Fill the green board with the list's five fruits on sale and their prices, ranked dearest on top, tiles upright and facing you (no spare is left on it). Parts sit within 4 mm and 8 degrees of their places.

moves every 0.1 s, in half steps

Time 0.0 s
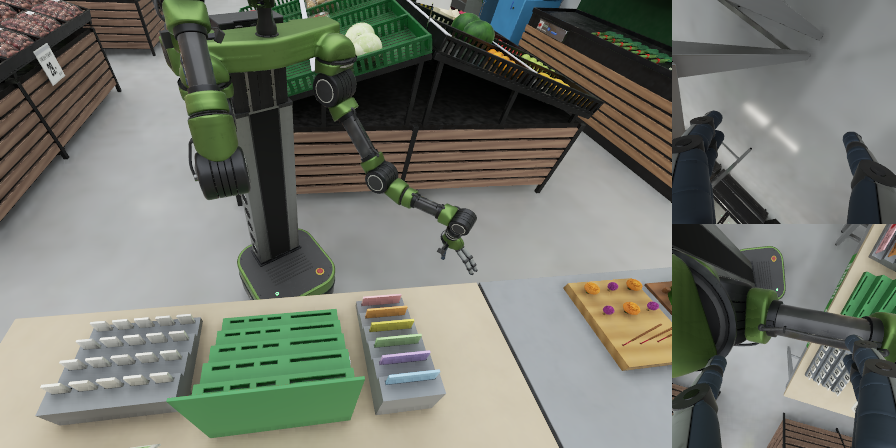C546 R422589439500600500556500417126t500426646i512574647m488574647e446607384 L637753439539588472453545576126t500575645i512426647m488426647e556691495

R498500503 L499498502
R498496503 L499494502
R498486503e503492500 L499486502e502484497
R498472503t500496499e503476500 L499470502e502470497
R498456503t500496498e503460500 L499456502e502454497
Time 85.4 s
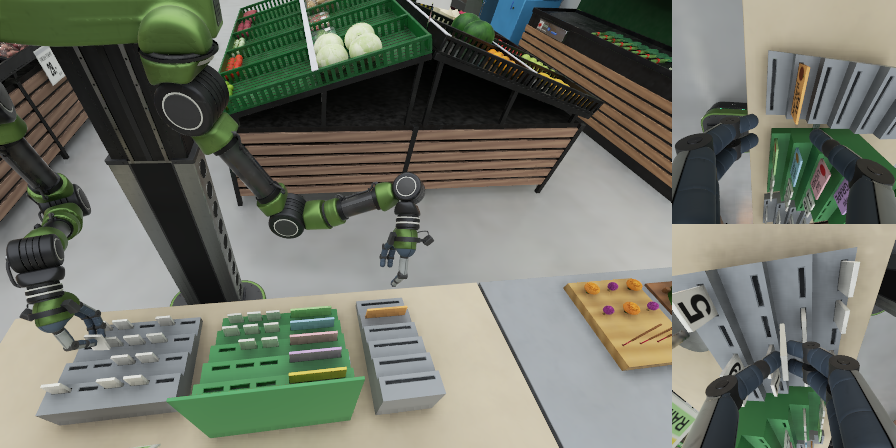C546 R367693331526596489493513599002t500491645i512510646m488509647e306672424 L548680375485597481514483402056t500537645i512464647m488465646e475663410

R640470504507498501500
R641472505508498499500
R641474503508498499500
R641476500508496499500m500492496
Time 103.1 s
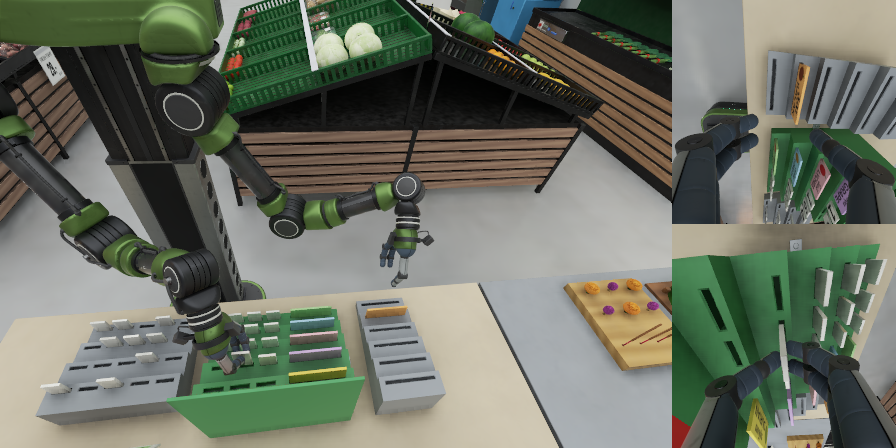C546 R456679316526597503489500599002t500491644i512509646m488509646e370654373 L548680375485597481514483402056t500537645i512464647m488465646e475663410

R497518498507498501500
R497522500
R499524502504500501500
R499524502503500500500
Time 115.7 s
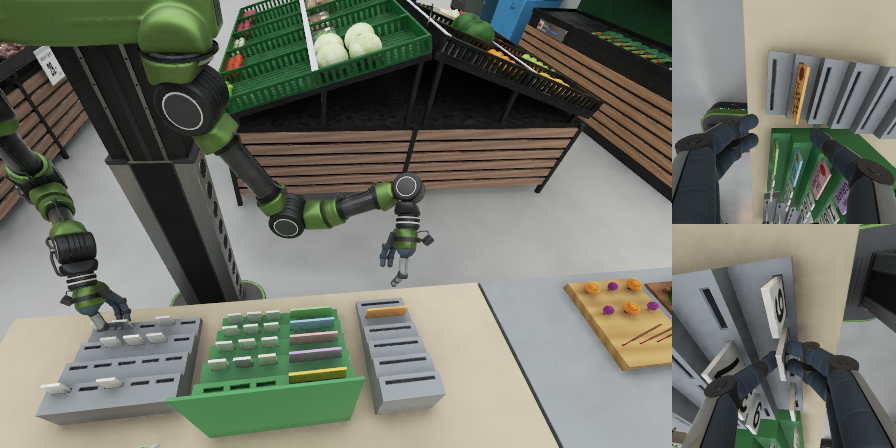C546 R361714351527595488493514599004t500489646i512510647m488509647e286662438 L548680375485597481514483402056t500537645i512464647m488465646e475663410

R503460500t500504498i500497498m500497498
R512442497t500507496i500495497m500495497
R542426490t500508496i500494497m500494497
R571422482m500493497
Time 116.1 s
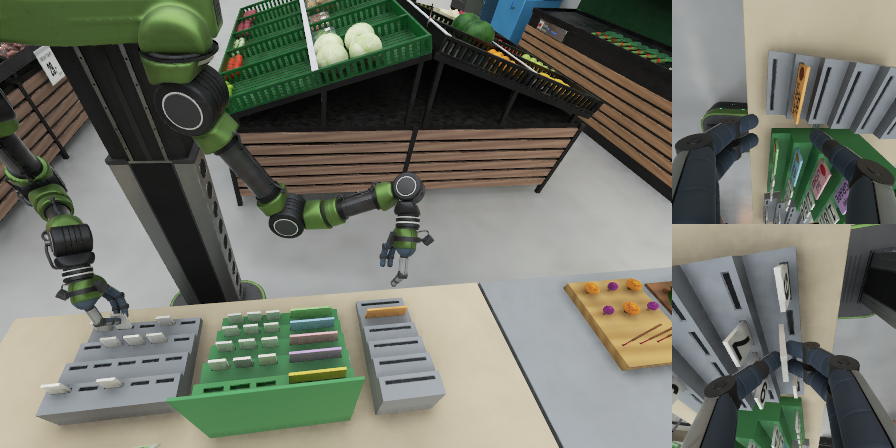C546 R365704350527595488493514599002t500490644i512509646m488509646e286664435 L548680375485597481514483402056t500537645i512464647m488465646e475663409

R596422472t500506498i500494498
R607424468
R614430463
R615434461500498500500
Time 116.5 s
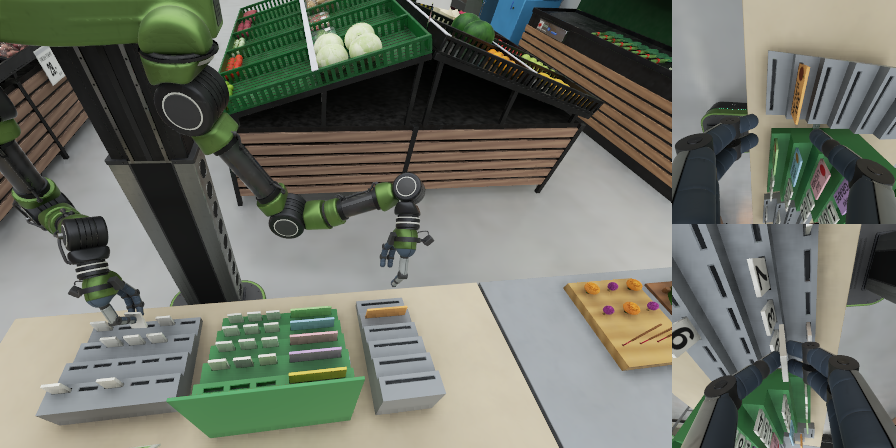C546 R381694346527595488493515599002t500490644i512509646m488509646e299672418 L548680375485597481514483402056t500537645i512464647m488465646e475663409

R616436457
R616438454
R616442451498498499500
R617444450
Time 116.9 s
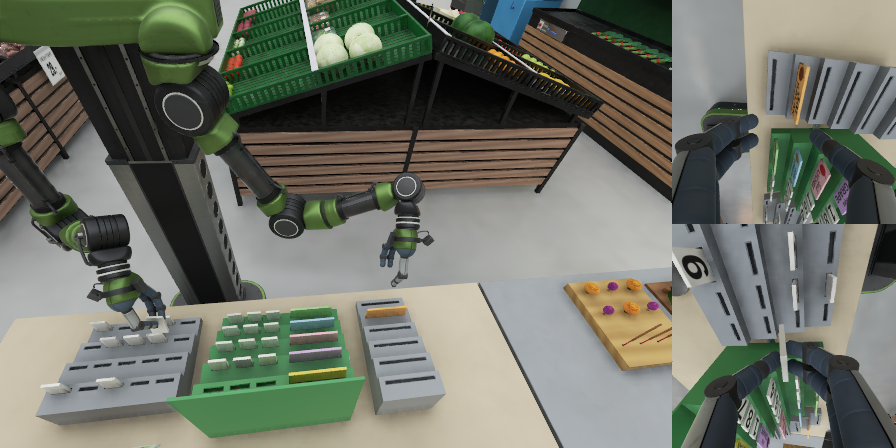C546 R403683337527595488492515599002t500490644i512509646m488509646e320675402 L548680375485597481514483402056t500537645i512464647m488465646e475663410

R617446450498498499500
R618446448
R618446448500498500500
R616446447
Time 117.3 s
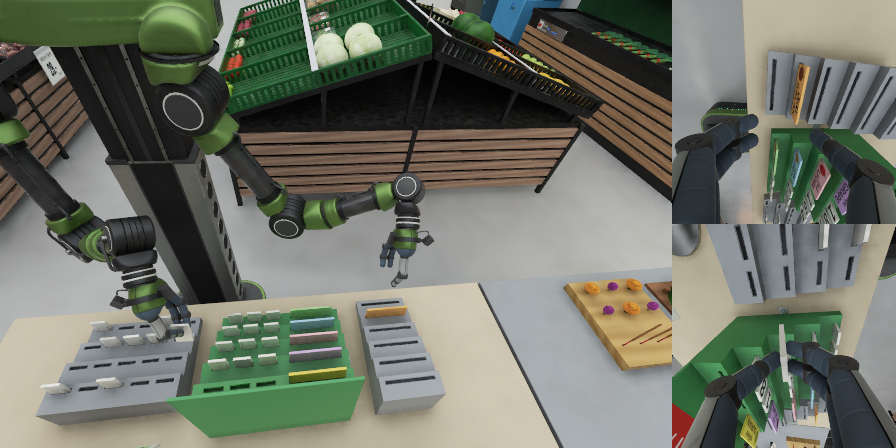C546 R423674328527596488491515598002t500490644i512509646m488509646e342672390 L548680375485597481514483402056t500537645i512464647m488465646e475663410

R616450447498498499500
R618456446498498499500
R619464444
R620470442498498499500
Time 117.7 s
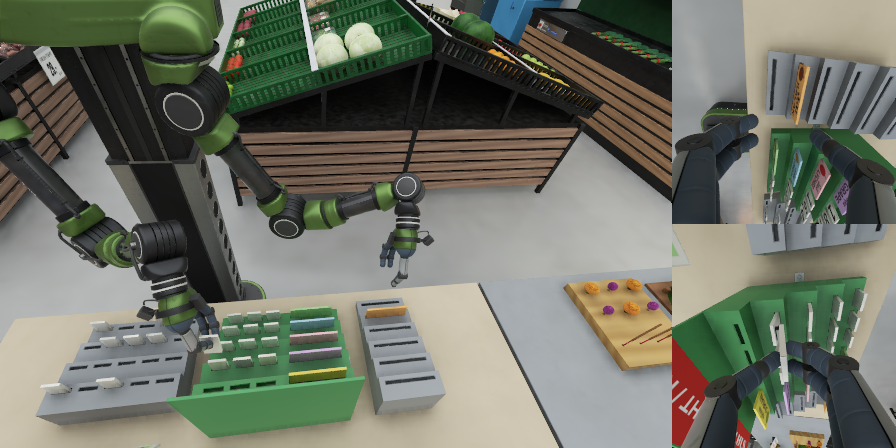C546 R444667319527596488490515598002t500490644i512509646m488509646e360663380 L548680375485597481514483402056t500537645i512464647m488465646e475663410

R621478441
R620486440
R611496445
R594504452
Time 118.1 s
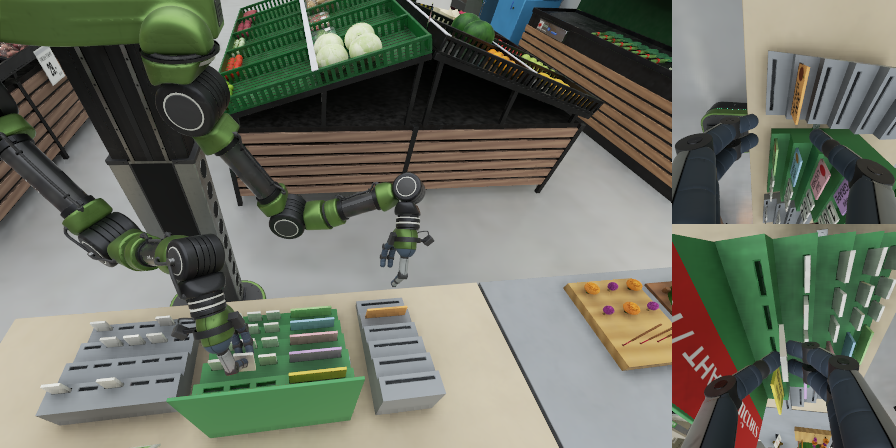C546 R464665309527596488489515598002t500490644i512509646m488509646e375650372 L548680375485597481514483402056t500537645i512464647m488465646e475663410

R567512467
R542518480
R519518489
R505514497
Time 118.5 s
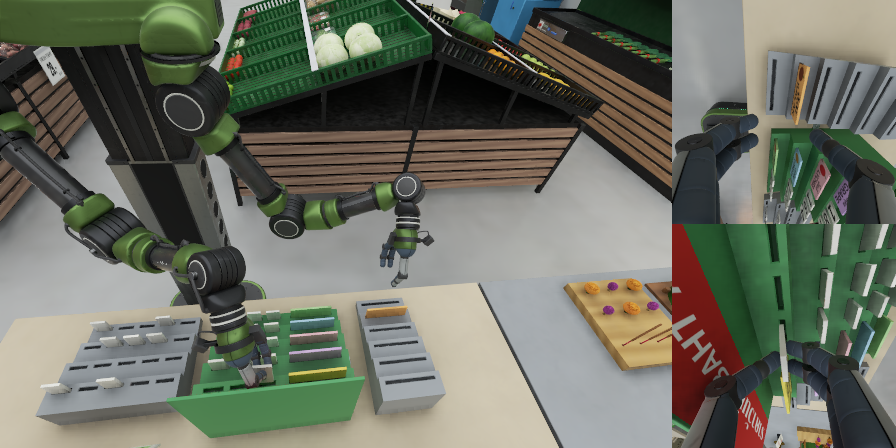C546 R471668305527596488489515598002t500490644i512509646m488509646e381643369 L548680375485597481514483402056t500537645i512464647m488465646e475663410

R500508500
hold
hold
hold
hold
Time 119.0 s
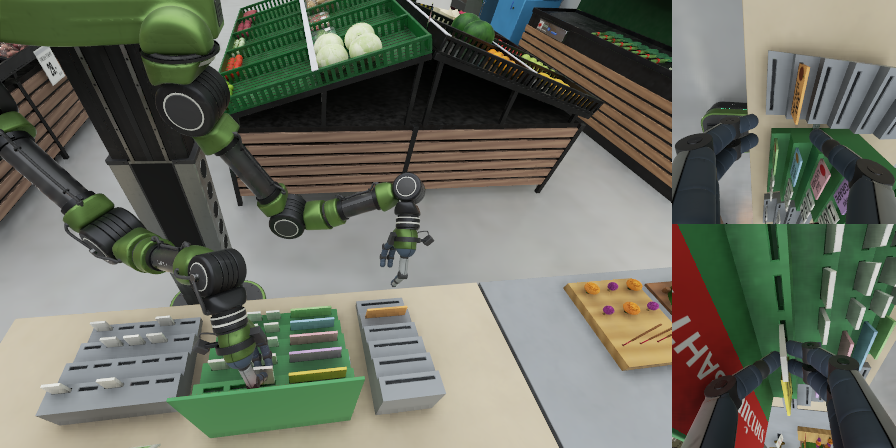C546 R471669305527595488490515598002t500490644i512509646m488509646e381643369 L548680375485597481514483402056t500537645i512464647m488465646e475663410

hold
hold
R495496503
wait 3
R497504500500498500500
R497510500503496500500
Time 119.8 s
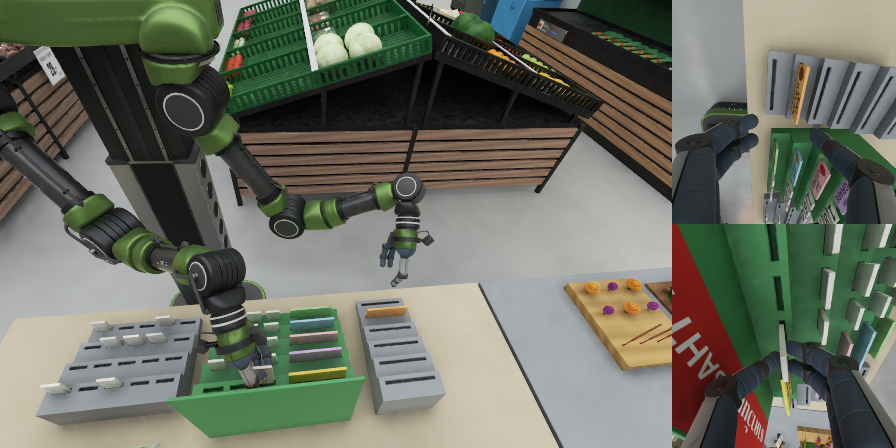C546 R471669305528595488489515598002t500490644i512509646m488509646e381643369 L548680375485597481514483402056t500537645i512464647m488465646e475663410

R497516500
R498516503500498500500t500505498i500493497
R497516500493504499500
R498516499484510498500
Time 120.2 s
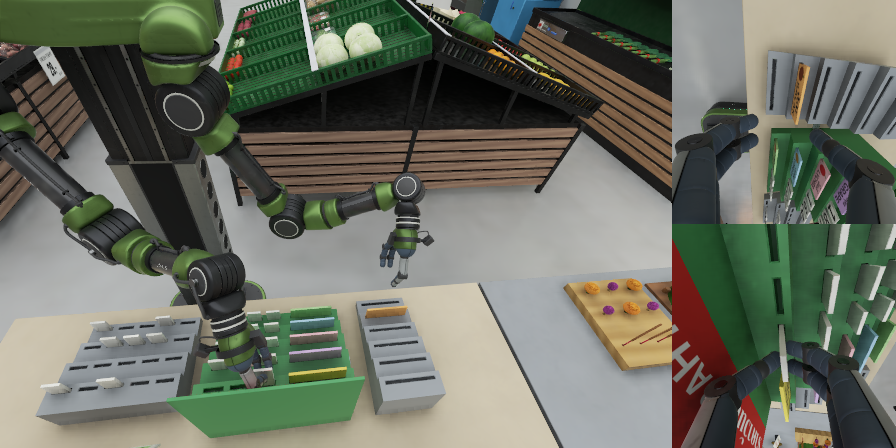C546 R471672305528595489488515598002t500490644i512509646m488509646e380644369 L548680375485597481514483402056t500537645i512464647m488465646e475663410

R498516496480514497500
R500514497477514497500
R497510498483510496500
hold
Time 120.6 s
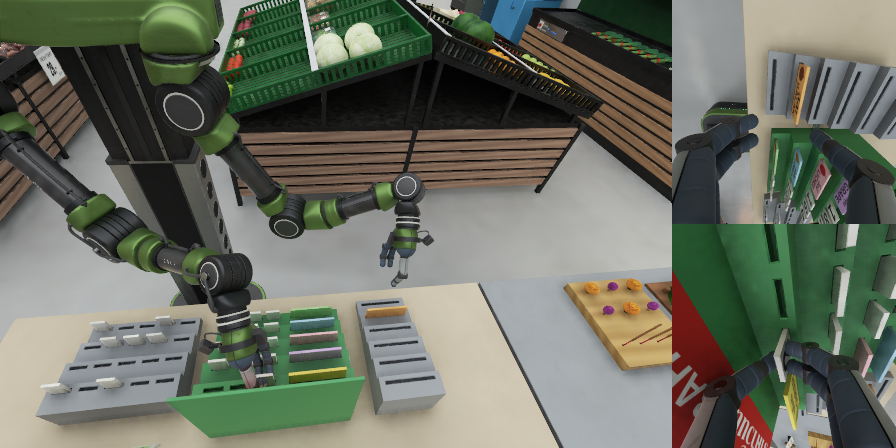C546 R471675304528593476496526596003t500489645i512509646m488508646e379646373 L548680375485597481514483402056t500537645i512464647m488465646e475663410

R497500500496502499500
hold
hold
hold
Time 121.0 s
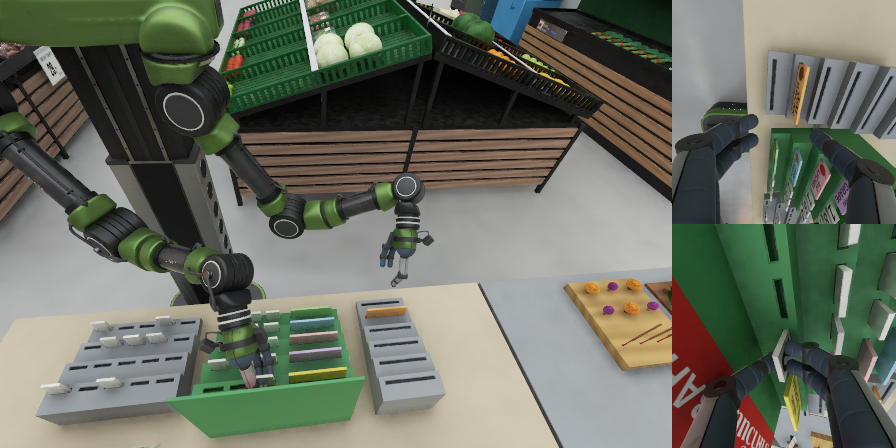C546 R471675304528592474497528596003t500489645i512508646m488508646e379647373 L548680375485597481514483402056t500537645i512464647m488465646e475663410

R497498500t500504499i500497499m500497499
R497496500t500501500i500500501m500499500
R497492500t500499500i500502500m500502500
R497488500t500497500i500503500m500503500
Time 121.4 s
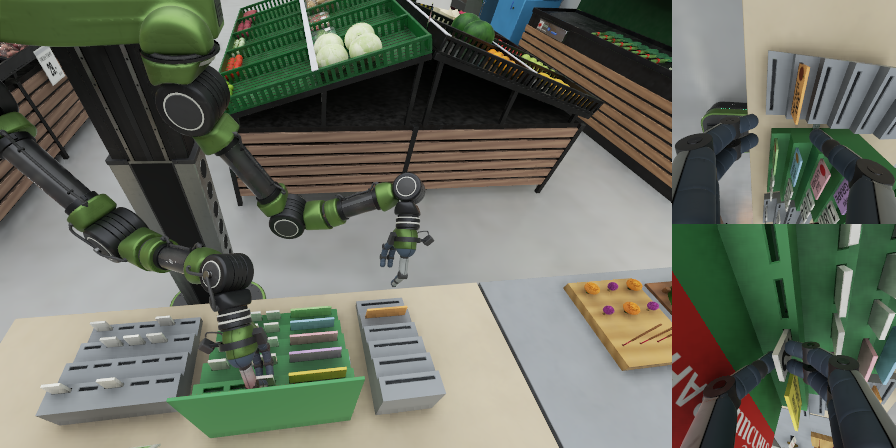C546 R471675303528592474497528596006t500487646i512510646m488510646e379647373 L548680375485597481514483402056t500537645i512464647m488465646e475663410

R498476503t500496500i500504500m500504500
R495466503t500495499i500505500m500506500
R479458507i500505500
R456462511t500498500m500504500
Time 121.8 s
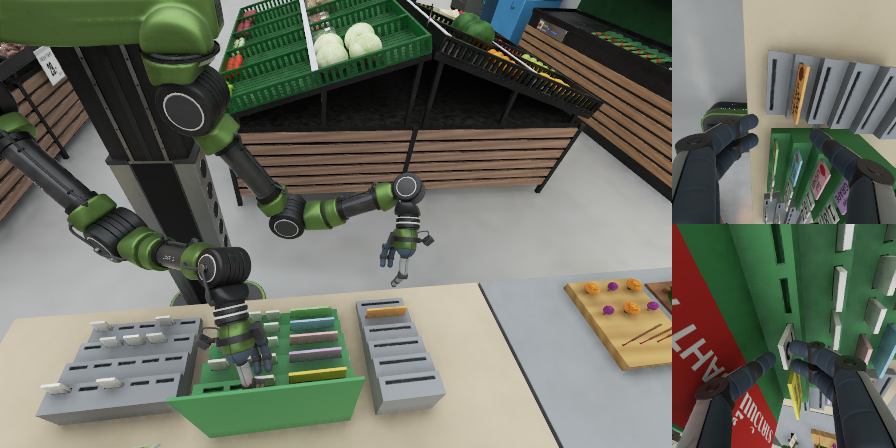C546 R470669304528592474497528596016t500482645i512515646m488515646e379646373 L548680375485597481514483402056t500537645i512464647m488465646e475663410

R419476512
R388494515502500501500
R368508512503500500500
R360514511504498501500i500501500
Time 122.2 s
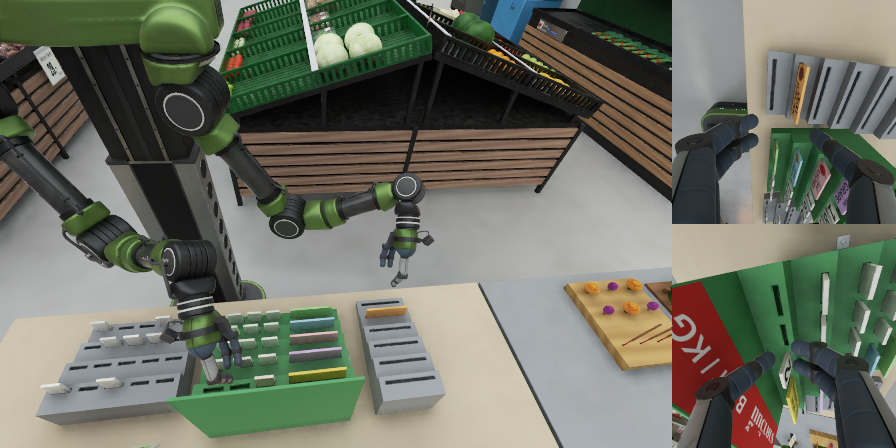C546 R452668305528592474497528596018t500482645i512516646m488517646e369656375 L548680375485597481514483402056t500537645i512464647m488465646e475663410

R358518505504498501500
R359518503506498502500
R361520501506498502500
R361520501507498501500
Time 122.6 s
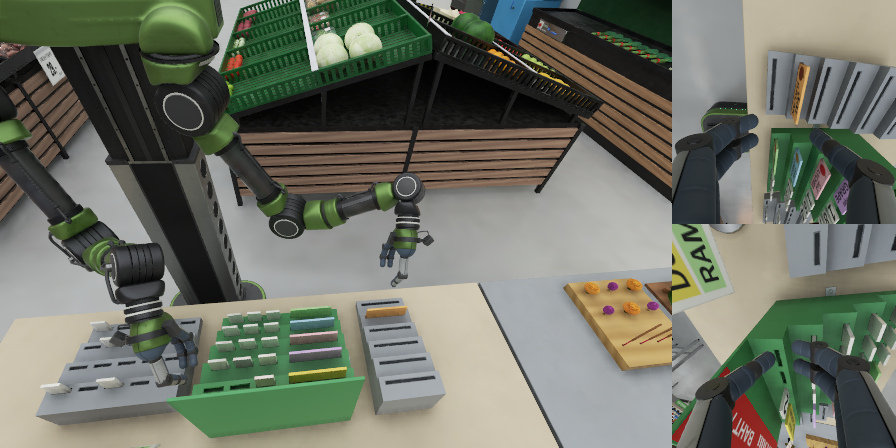C546 R429671306528593478495524597018t500482645i512517646m488517646e353665379 L548680375485597481514483402056t500537645i512464647m488465646e475663410

R359522503507498501500
R358522502507500501500
R358520502506500502500
R359520500506498502500
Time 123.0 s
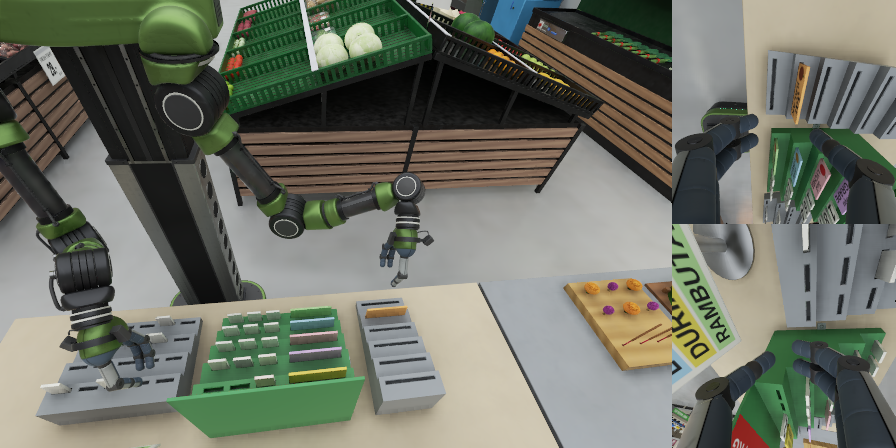C546 R409675305528594481495521598018t500482645i512517646m488517646e339671384 L548680375485597481514483402056t500537645i512464647m488465646e475663410

R361520501506498502500
R361522501506498502500
R361522501506500502500
R361524501504498501500
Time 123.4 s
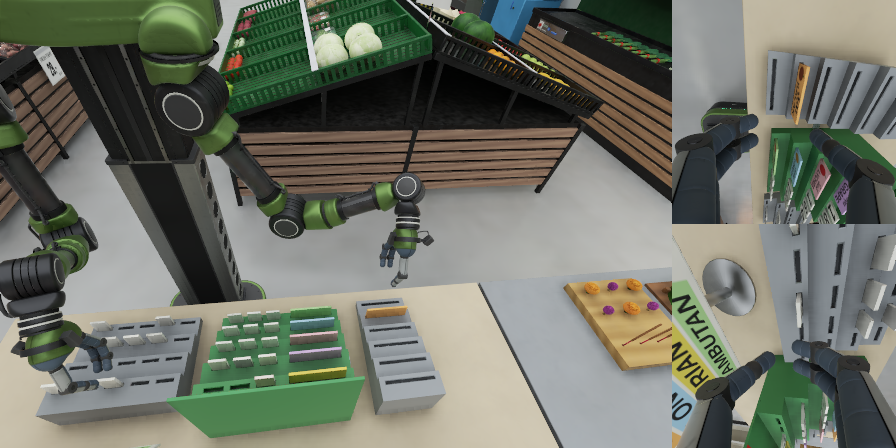C546 R383679305527595485493517598018t500482645i512517646m488517646e327674391 L548680375485597481514483402056t500537645i512464647m488465646e475663410

R361524501504498501500
R362524503
R374526501
R391528502502500501500
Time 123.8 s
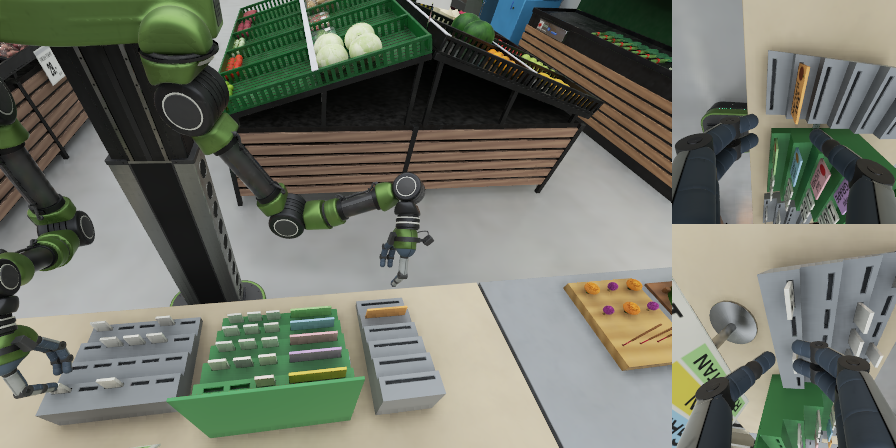C546 R363683305528595487492515599018t500482645i512517646m488517646e320675400 L548680375485597481514483402056t500537645i512464647m488465646e475663410

R422528502
R449526503
R473522502
R489516501
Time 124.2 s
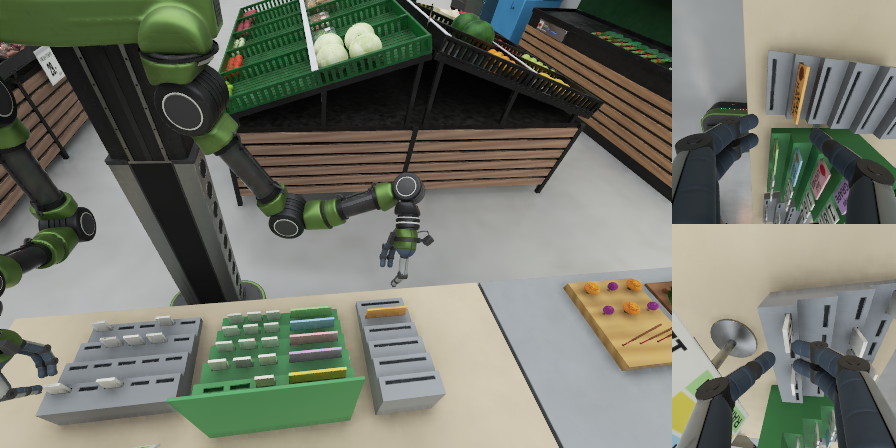C546 R352688305527595488492515599018t500482645i512517646m488517646e318675404 L548680375485597481514483402056t500537645i512464647m488465646e475663410

hold
R499504502
hold
hold
hold
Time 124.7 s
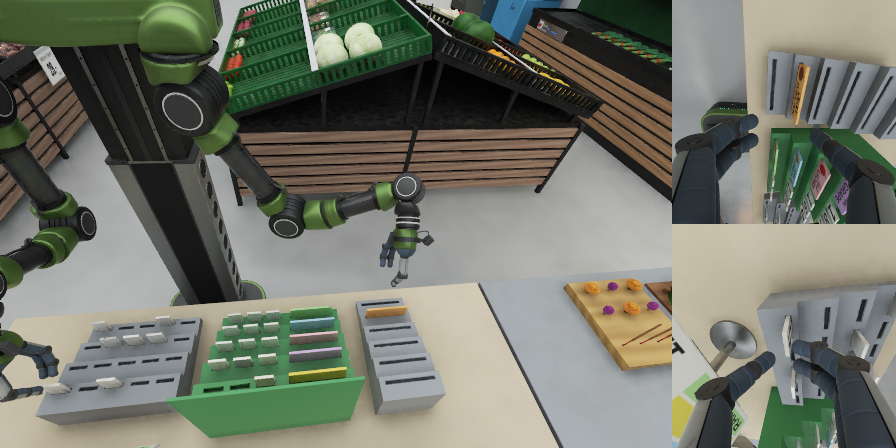C546 R353689305527595488492515599018t500482645i512517646m488517646e318675405 L548680375485597481514483402056t500537645i512464647m488465646e475663410

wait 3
R499500502
hold
hold
R497508500498502499500
R496518502
R498534503
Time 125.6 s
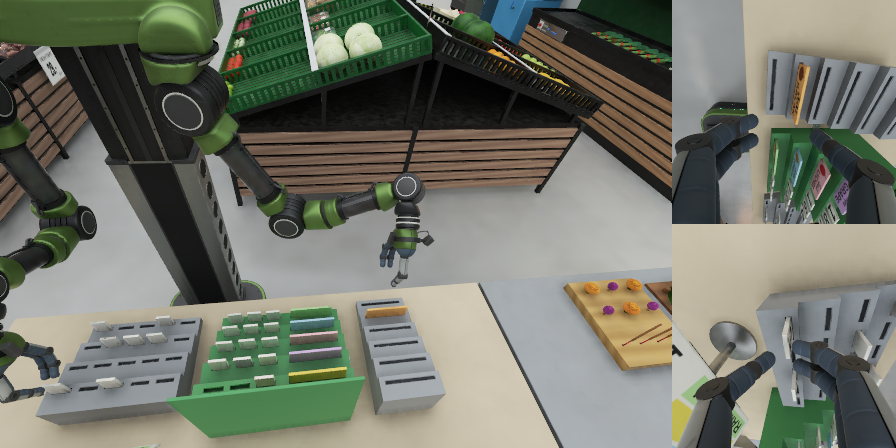C546 R352691305527595487493515599018t500482645i512517646m488517646e318675406 L548680375485597481514483402056t500537645i512464647m488465646e475663410

R498544503t500504500i500497500m500497500
R498544503t500505500i500496500m500496500
R499534502t500505500
R497520500t500505500i500496500m500496500
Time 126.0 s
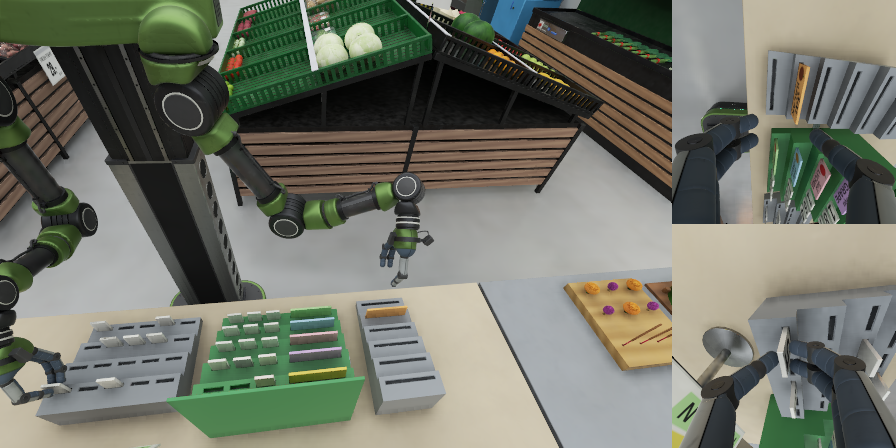C546 R352697305527595487493515599010t500487645i512514646m488513646e317675409 L548680375485597481514483402056t500537645i512464647m488465646e475663410

Rt500505500i500496500m500496500
Rt500505500i500496500m500496500
R498498503t500505500i500496500m500496500
R498490503t500502499i500499500m500499500
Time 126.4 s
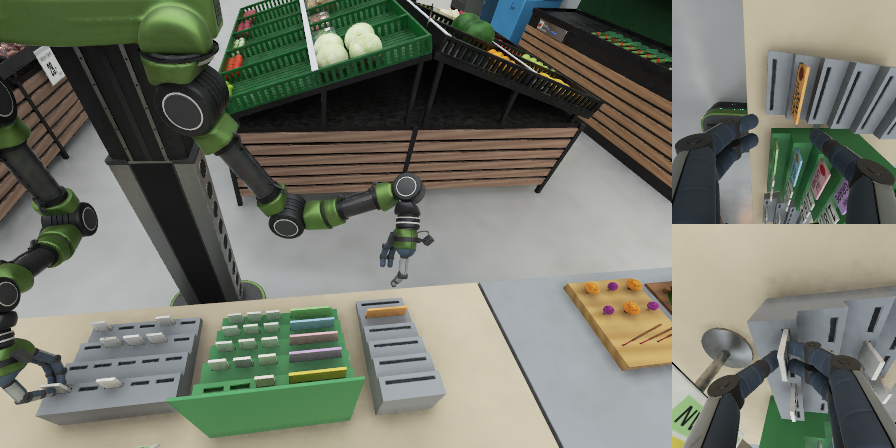C546 R352698305527595487493515599004t500490646i512511647m488511647e317675409 L548680375485597481514483402056t500537645i512464647m488465646e475663410

R499478502t500504497i500497498m500497498
R506458499t500507496i500494497m500494497
R517442498t500508496
R549436496
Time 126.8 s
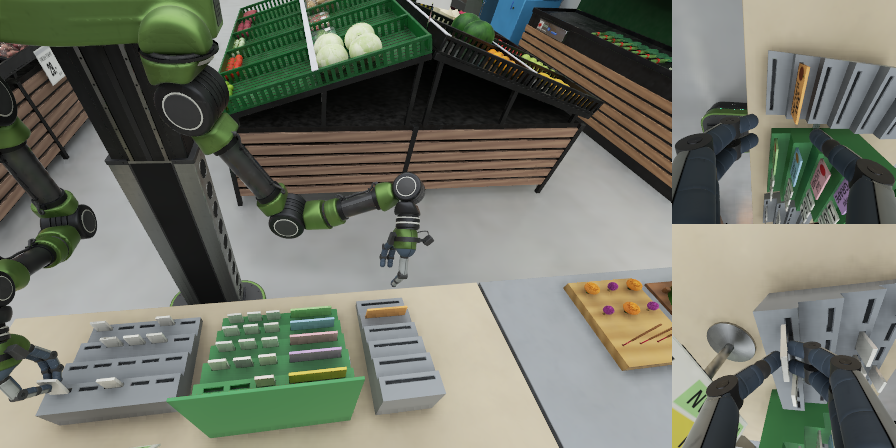C546 R354691305527595487493516599002t500491645i512510646m488510646e318675407 L548680375485597481514483402056t500537645i512464647m488465646e475663410

R583440495
R615446494
R629450495
R635454500
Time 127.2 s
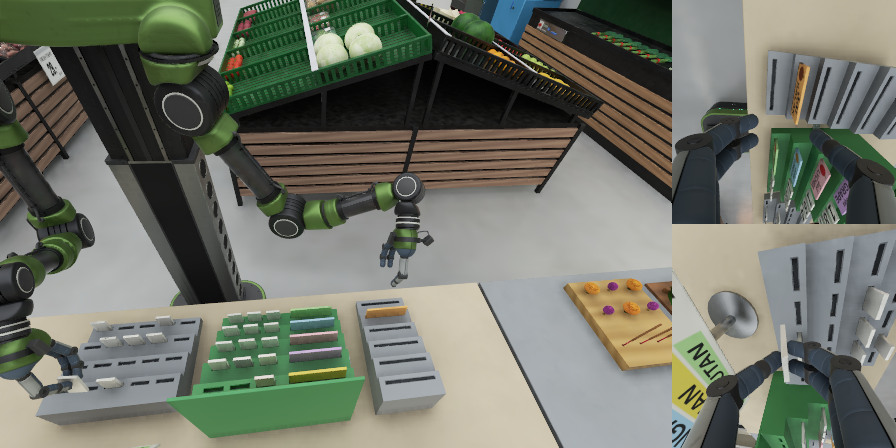C546 R370683304527595487493516599002t500492644i512510646m488510646e322675397 L548680375485597481514483402056t500537645i512464647m488465646e475663410

R636458503500498500500
R637460507
R637460507
R639460509500498497500
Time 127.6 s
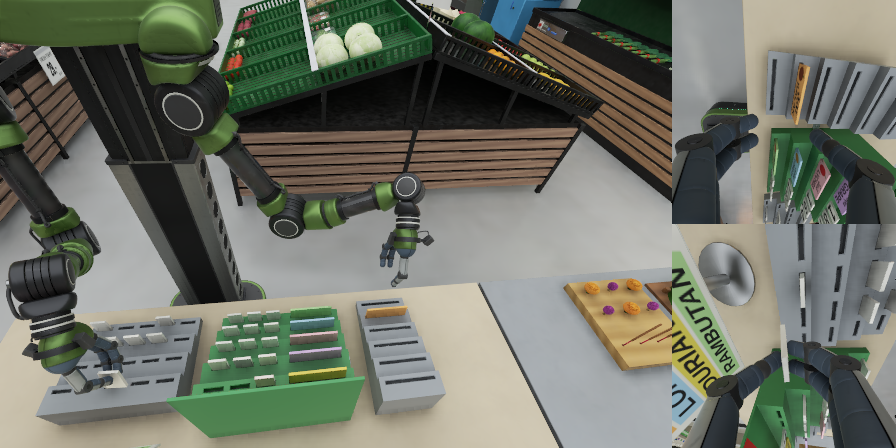C546 R396676304527595487492516599002t500492644i512510646m488510646e332673386 L548680375485597481514483402056t500537645i512464647m488465646e475663410

R639462509500496497500
R639462509
R636464509
R637466507500498500500
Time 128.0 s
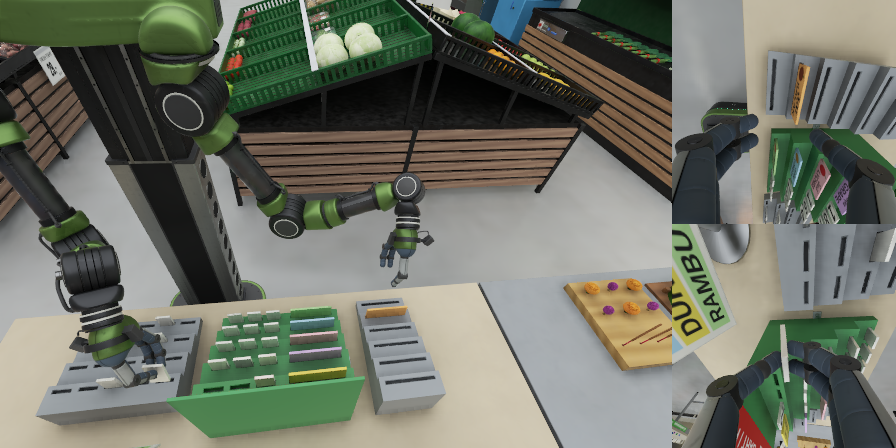C546 R419670306527595487491516598002t500492644i512510646m488510646e346668378 L548680375485597481514483402056t500537645i512464647m488465646e475663410

R639470506
R640474501
R638480497498498499500
R629486493
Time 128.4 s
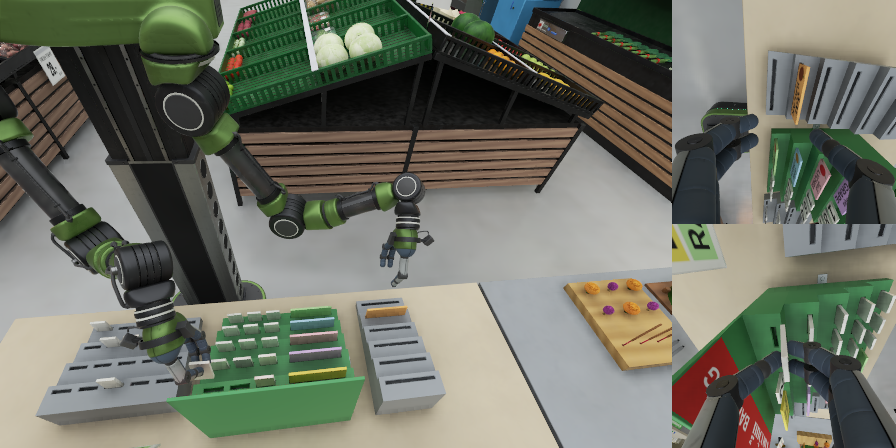C546 R440667306527596488490515598002t500492644i512510646m488510646e362659373 L548680375485597481514483402056t500537645i512464647m488465646e475663410

R612492487t500506498i500494498m500493498
R583502489
R552512493
R524516496
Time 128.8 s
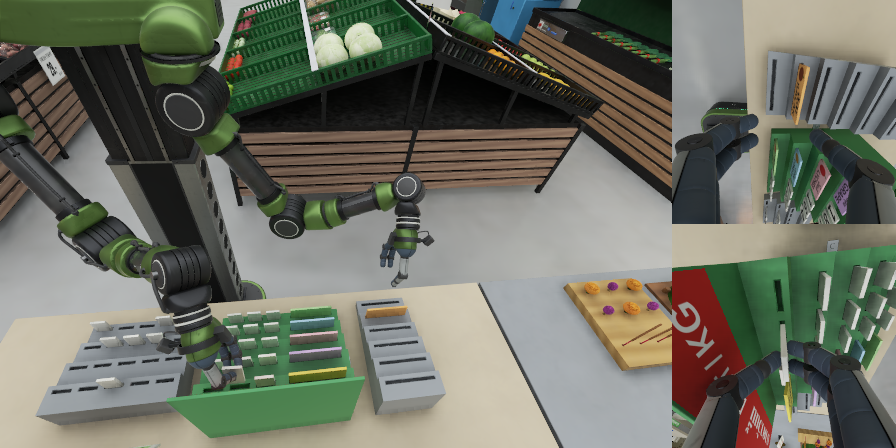C546 R457667304527595488490516598002t500491645i512510646m488510646e372651370 L548680375485597481514483402056t500537645i512464647m488465646e475663410

R508514499
hold
hold
hold
hold
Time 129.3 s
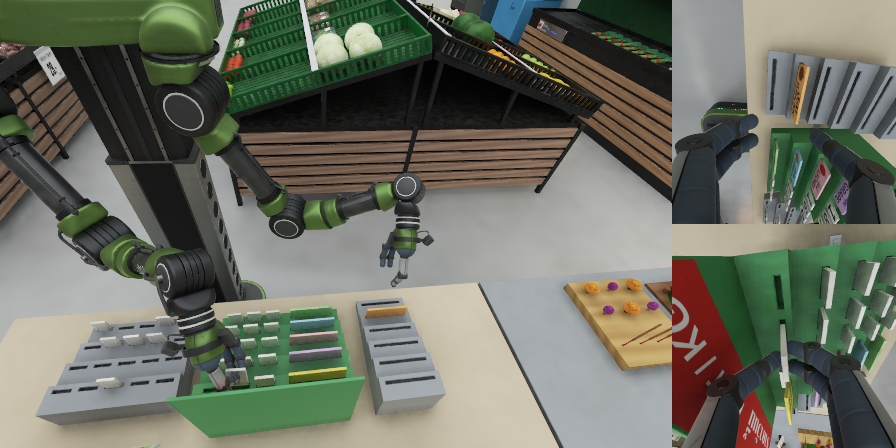C546 R458669303528595487490516598002t500491645i512510646m488510646e372651370 L548680375485597481514483402056t500537645i512464647m488465646e475663410

R496506499498498499500
R496512499498496496500
R494518501
R494518501498498499500
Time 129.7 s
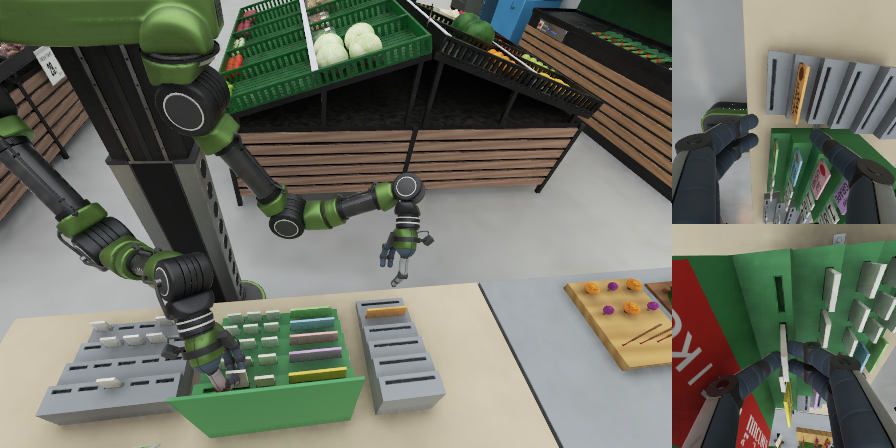C546 R458671303529595487488517598002t500491645i512510646m488510646e371652370 L548680375485597481514483402056t500537645i512464647m488465646e475663410

R497516498493504499500
R498516496487510500500
R500516497483514499500
R500516497481514498500
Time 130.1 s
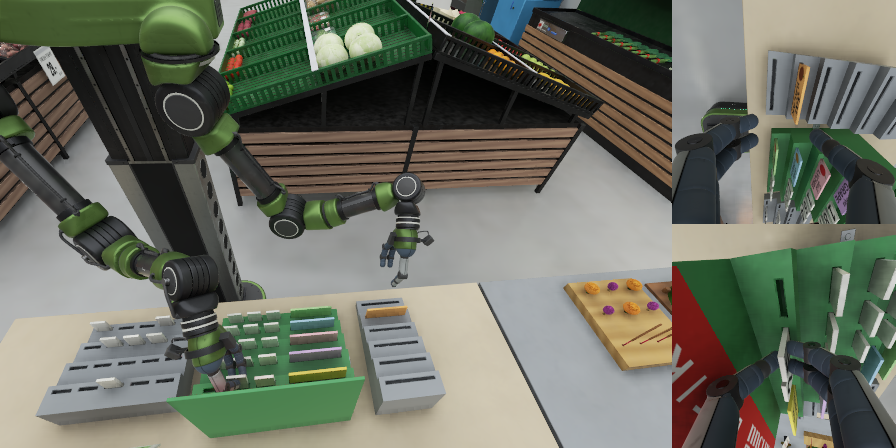C546 R458674302528594479493523597002t500491645i512510646m488510646e370654372 L548680375485597481514483402056t500537645i512464647m488465646e475663410

R498512499486510499500
hold
hold
hold
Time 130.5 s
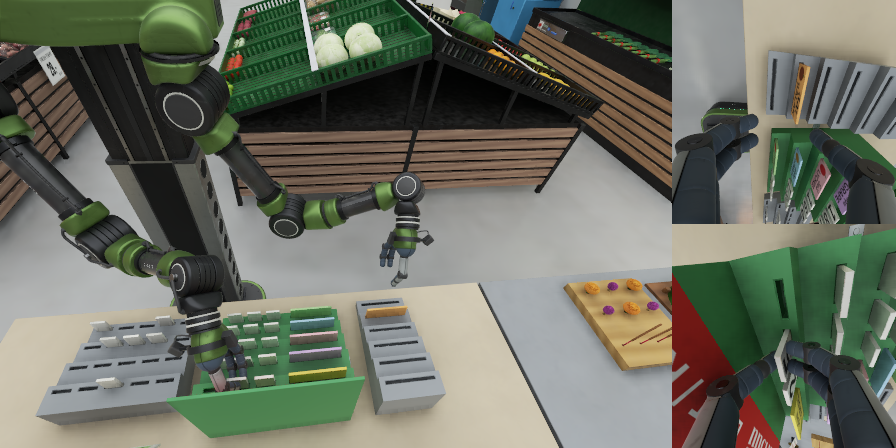C546 R458675302528592474497528596002t500490645i512510646m488509646e370655374 L548680375485597481514483402056t500537645i512464647m488465646e475663410

hold
R497500500t500504499i500497499m500497499
R497498500t500501500i500500501m500500501
R497494500t500499500i500502500m500502500
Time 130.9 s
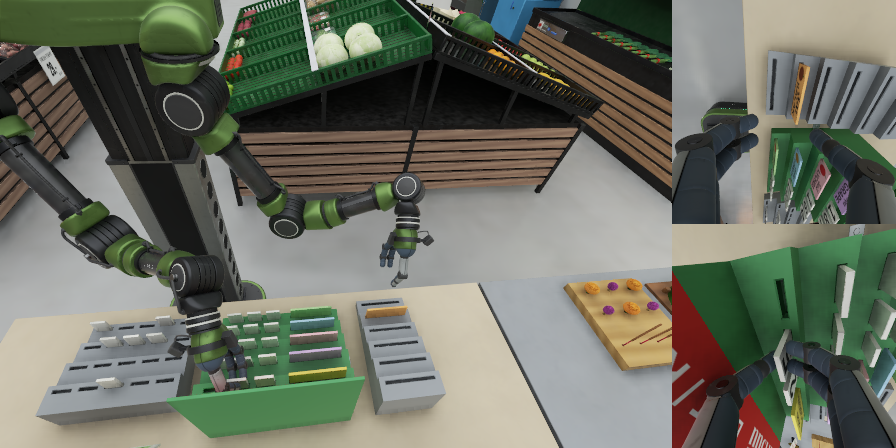C546 R458675302528592474497528596004t500489646i512510646m488510647e370655374 L548680375485597481514483402056t500537645i512464647m488465646e475663410

R497490500t500498499i500503500m500503500
R499480502t500496499i500504499m500504499
R496468502t500493500i500506500m500506500
R482458506i500504500
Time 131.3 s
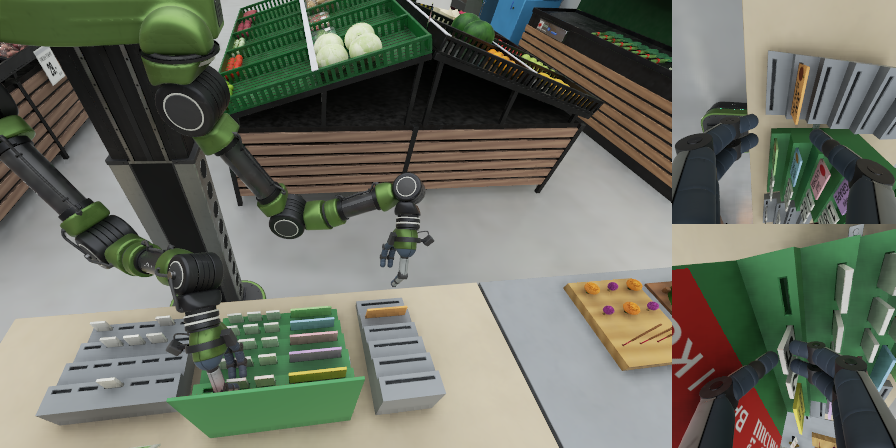C546 R458672301528592474497528596012t500485645i512514646m488514646e370654374 L548680375485597481514483402056t500537645i512464647m488465646e475663410

R464458510t500497500
R430472514
R399492517503500500500i500501501
R377512517504498501500
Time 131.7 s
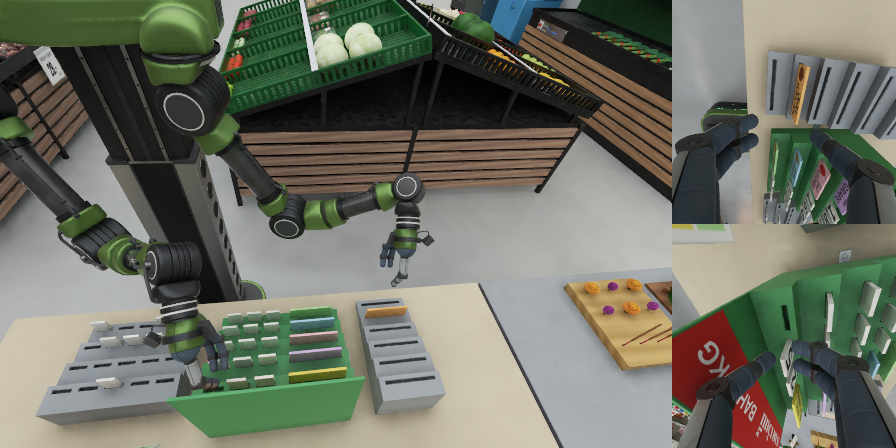C546 R449667303528592474497528596018t500482645i512517646m488517646e365658375 L548680375485597481514483402056t500537645i512464647m488465646e475663410

R368522518507498501500
R366528514509498502500
R366532514509498502500
R366532511509498502500
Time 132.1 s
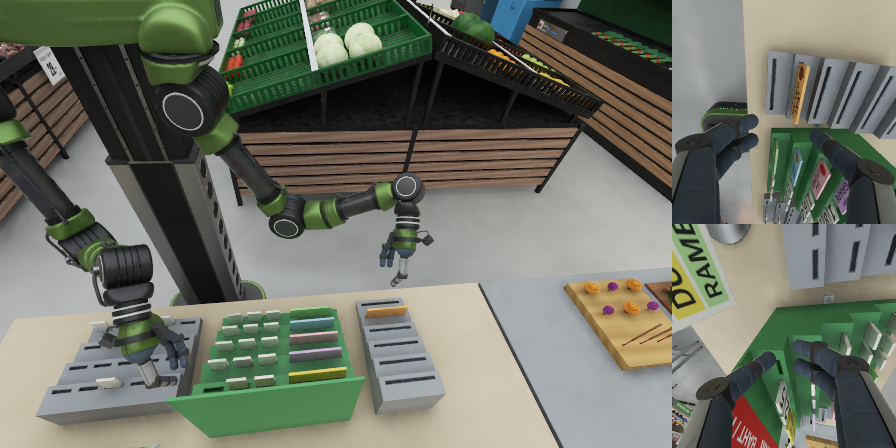C546 R424672305528594479495523597018t500482645i512517647m488517646e350667379 L548680375485597481514483402056t500537645i512464647m488465646e475663410

R366532511509498502500
R366532511509498502500
R367534509509498502500
R367536509509498502500
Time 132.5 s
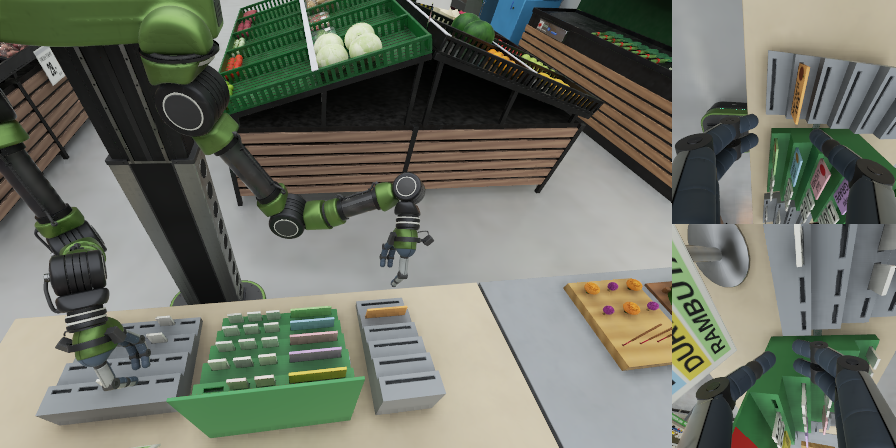C546 R402678307528595484494518598018t500482645i512517647m488517646e336672386 L548680375485597481514483402056t500537645i512464647m488465646e475663410

R370536509507498501500
R384536510
R401534508
R433532508502500501500
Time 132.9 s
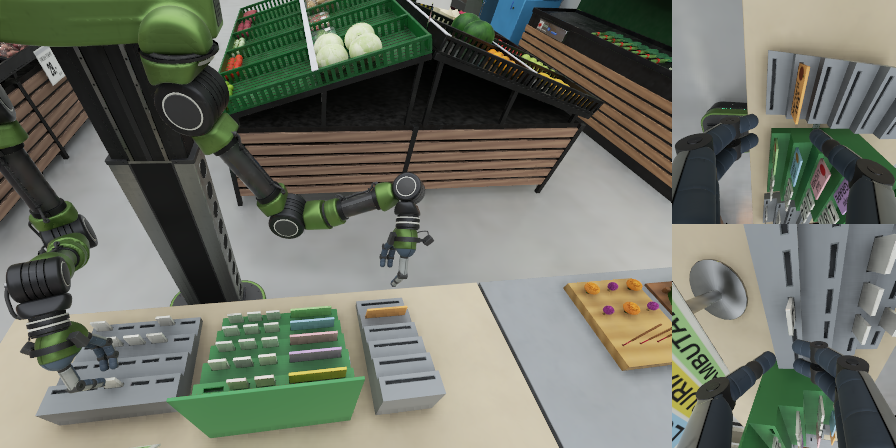C546 R384684308528595487493516599018t500482645i512517647m488517646e325675394 L548680375485597481514483402056t500537645i512464647m488465646e475663410

R458530505
R479524504
R492518501
hold
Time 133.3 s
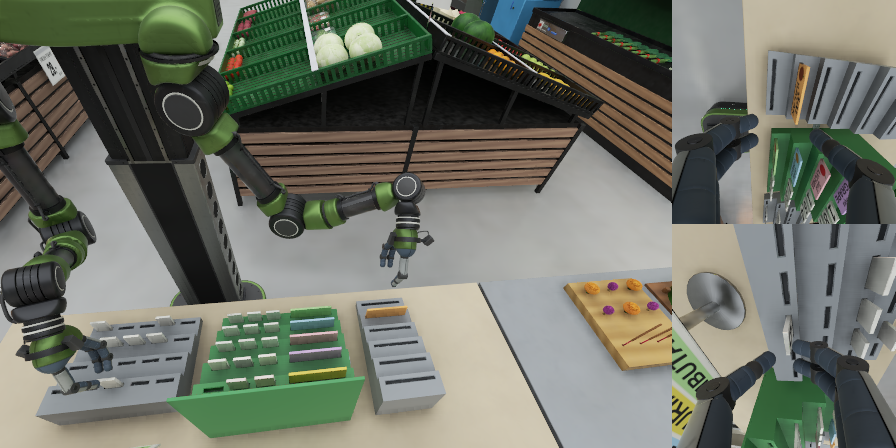C546 R380688308527595487493515599018t500482645i512517647m488517646e322675398 L548680375485597481514483402056t500537645i512464647m488465646e475663410

hold
hold
hold
R498508503
R498518503
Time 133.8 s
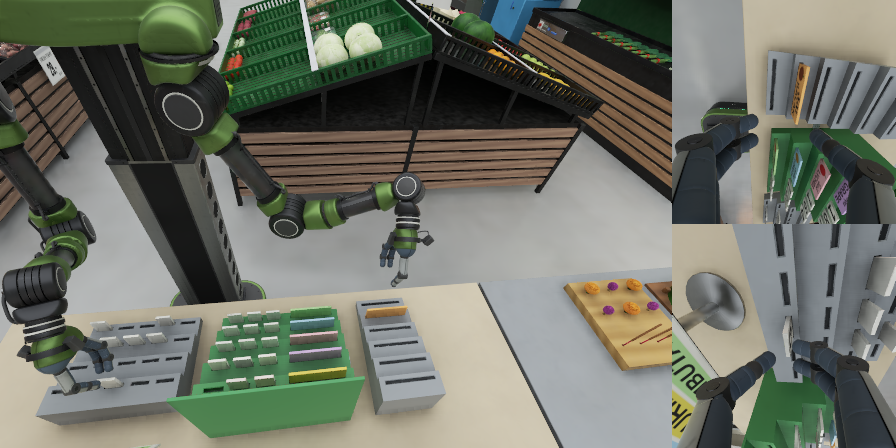C546 R380689308527595487493515599018t500482645i512517647m488517646e322675398 L548680375485597481514483402056t500537645i512464647m488465646e475663410

R498536503
R499546502t500504500i500495500m500496500
R499544502t500505500i500494500m500495500
R498534503t500505500i500494500
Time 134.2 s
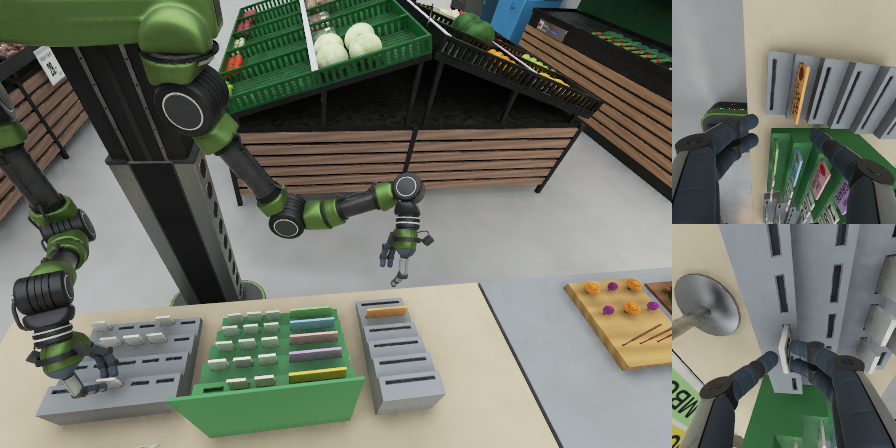C546 R380696308527595487493515599011t500486645i512513647m488514647e320675401 L548680375485597481514483402056t500537645i512464647m488465646e475663410

R498520503t500505500i500494499m500495500
Rt500505500i500494499m500495500
Rt500505500i500494500m500495500
R499498502t500501500i500499500m500499500
